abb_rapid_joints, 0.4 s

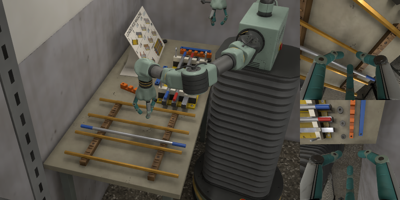R joints 128 71 -114 133 -110 111 -46, 331 -330 235, 0 0 -100, -36 -93 0, 46, tips 0 -31 147, 27 16 146, -27 16 147. L joints 108 78 -120 107 -117 92 -109, 398 467 96, 0 0 -100, -33 -94 0, 36, tips 0 26 147, 23 -13 146, -22 -13 146. Torso joints 388. Base. Camera -201 1649 1119, 36 -73 -58, -90 -44 0
T_ROB_R: MoveAbsJ [127.8,71.4,-113.9,132.9,-109.7,111.3,-45.9], vmax, fine, tool0;
T_ROB_R: g_MoveTo 46.3;
T_ROB_R: Set_thumb [0.0,-31.0,146.6];
T_ROB_R: Set_index [27.1,15.6,146.4];
T_ROB_R: Set_middle [-27.0,15.7,147.0];
T_ROB_L: MoveAbsJ [107.7,77.7,-120.1,106.8,-117.2,91.6,-108.7], vmax, fine, tool0;
T_ROB_L: g_MoveTo 35.9;
T_ROB_L: Set_thumb [0.0,25.8,146.6];
T_ROB_L: Set_index [22.5,-13.4,146.4];
T_ROB_L: Set_middle [-22.4,-12.9,146.4];
Set_torso [388.2];
Set_base [0.0,0.0,0.0];

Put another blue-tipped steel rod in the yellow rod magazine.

T_ROB_R: g_MoveTo 46.5;
T_ROB_R: Set_index [27.1,15.7,146.4];
T_ROB_R: Set_middle [-27.0,15.8,146.9];
T_ROB_L: MoveAbsJ [103.0,77.1,-117.8,85.7,-112.7,89.6,-101.4], vmax, fine, tool0;
T_ROB_L: Set_thumb [0.0,25.8,146.0];
T_ROB_L: Set_index [22.0,-12.7,146.4];
T_ROB_L: Set_middle [-22.2,-12.9,146.4];
Set_base [0.0,-0.1,0.0];
